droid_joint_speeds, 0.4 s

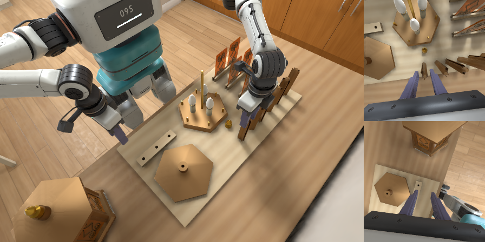R joints 132 58 -126 122 -72 80 136, 372 -260 213, 0 0 -100, -98 -18 0, 44. L joints 97 11 -106 49 105 -84 40, 606 115 157, 0 0 -100, -5 100 0, 37. Torso joints 366. Base. Camera 763 -265 781, -43 29 -85, 66 75 -8

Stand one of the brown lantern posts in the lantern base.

[0.00, 0.00, 0.00, 0.00, 0.00, 0.00, 0.00, 0.66, -0.06, 0.00, 0.00, 0.00, -0.03, 0.05, 0.00, 0.71, 0.000, 0.000, 0.000, 0.000]
